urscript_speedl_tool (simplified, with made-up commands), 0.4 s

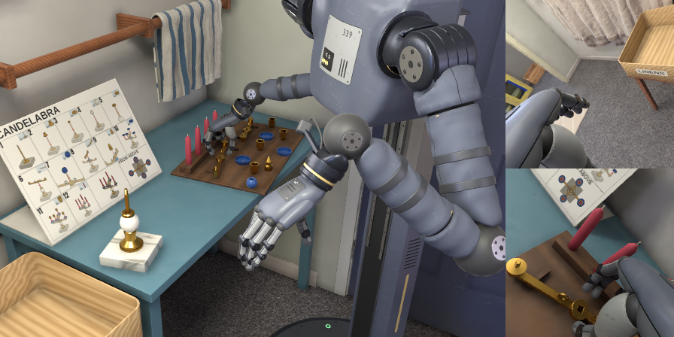R -82 834 1581, 0 100 -5, -100 0 8, 40, tips 15 19 124, 23 74 126, 6 74 125, -10 40 66, -21 39 60. L 55 570 741, 0 100 0, 92 0 40, 96, tips 15 12 123, 21 -106 124, 4 -106 125, -13 -107 122, -28 -104 102. Base. Camera 882, 1 49 87, 100 -3 0

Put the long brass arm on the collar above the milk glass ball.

right: speedl(in_tool([-0.005, 0.001, 0.055, 0.00, 0.00, 0.00]), a=5)
right: rq_move(148)
right: set_thumb([0.000, 0.000, 0.000])
right: set_index([0.000, 0.000, 0.000])
right: set_middle([0.000, 0.000, 0.000])
right: set_ring([0.000, 0.000, 0.000])
right: set_little([0.000, 0.000, 0.000])
left: speedl(in_tool([0.000, 0.000, 0.000, 0.00, 0.00, 0.00]), a=5)
left: rq_move(0)
left: set_thumb([0.000, 0.000, 0.000])
left: set_index([0.000, 0.000, 0.000])
left: set_middle([0.000, 0.000, 0.000])
left: set_ring([0.000, 0.000, 0.000])
left: set_little([0.000, 0.000, 0.000])
set_base([0.000, 0.000, 0.000])
